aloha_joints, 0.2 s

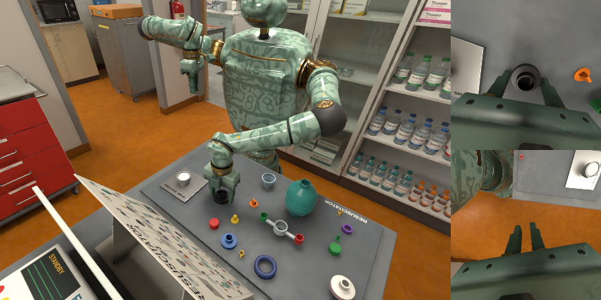R joints 125 43 -87 132 -100 113 -58, 333 -149 271, 0 0 -100, 94 34 0, 18. L joints 101 30 -113 91 114 -81 94, 520 155 27, 0 1 -100, -17 99 1, 63. Torso joints 287. Base. Camera 925 489 625, -62 -49 -61, -63 77 2
[1.763, 0.519, -1.966, 1.587, 1.990, -1.414, 1.635, 0.57, 2.179, 0.757, -1.523, 2.296, -1.752, 1.980, -1.014, 0.17, 0.287, 0.000, 0.000, 0.000]

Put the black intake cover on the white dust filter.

[1.762, 0.519, -1.966, 1.588, 1.988, -1.413, 1.636, 0.55, 2.179, 0.757, -1.523, 2.296, -1.752, 1.980, -1.014, 0.17, 0.287, 0.000, 0.000, 0.000]
